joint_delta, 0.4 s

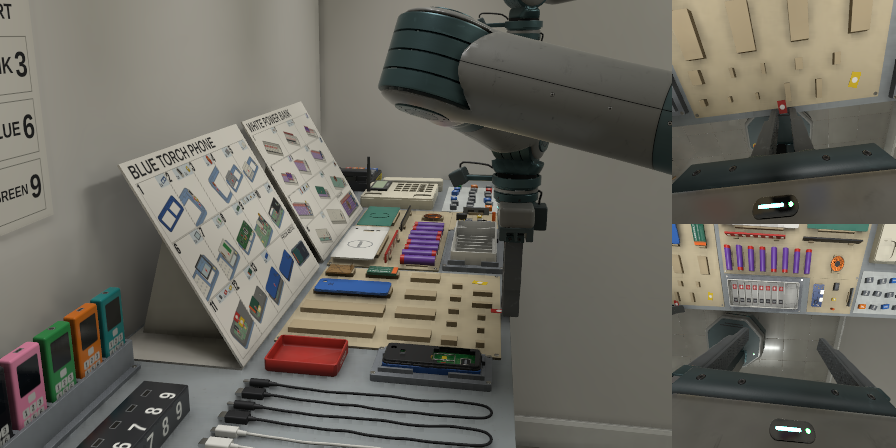R joints -10 126 18 114 125 -81 31, 451 -435 233, 0 0 -100, 0 -100 0, 128. L joints 105 7 -107 118 -83 70 -66, 425 -51 12, 0 0 -100, 12 -99 0, 21. Torso joints 618. Base. Camera 358 997 412, 30 -92 -26, -95 -31 -1

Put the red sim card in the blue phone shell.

L497500498499497499499500 B500500500
